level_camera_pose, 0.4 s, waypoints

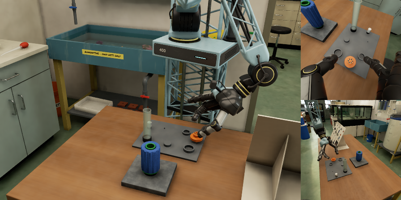R 181 537 866, -69 72 -2, -6 -3 100, 77, tips 0 -51 175, 30 125 157, 0 50 178, -30 125 157. Camera 1477, 0 45 89, 100 0 0
R545634467431572498494497600077t500500500i500500500m500500500r500500500

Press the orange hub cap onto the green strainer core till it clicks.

R545644467431572498495498600065t500507500m500493500r500499501
